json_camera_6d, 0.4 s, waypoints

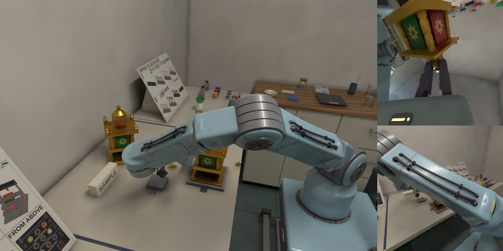R 4 66 818, 70 -13 71, -70 -35 62, 14. Base. Camera 590, 3 -89 -46
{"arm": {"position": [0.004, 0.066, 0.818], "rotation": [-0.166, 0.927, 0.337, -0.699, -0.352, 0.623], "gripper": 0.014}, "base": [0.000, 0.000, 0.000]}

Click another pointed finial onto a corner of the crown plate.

{"arm": {"position": [0.005, 0.069, 0.820], "rotation": [-0.166, 0.927, 0.337, -0.698, -0.352, 0.624], "gripper": 0.000}, "base": [0.000, 0.000, 0.000]}
